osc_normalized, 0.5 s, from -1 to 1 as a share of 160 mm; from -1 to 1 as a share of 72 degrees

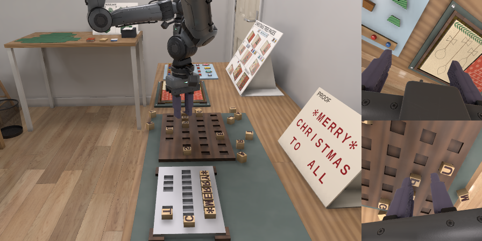R 195 -277 81, 0 0 -100, -99 -13 0, 30. L 395 242 147, 0 0 -100, 0 -100 0, 94. Base. Camera -122 -1081 465, 32 84 -43, 93 -36 -1

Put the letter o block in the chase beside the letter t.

[0.170, 0.342, -0.149, -0.004, 0.000, -0.327, 0.36, 0.000, 0.000, 0.000, 0.000, 0.000, 0.000, -1.00, 0.000, 0.000, 0.000]
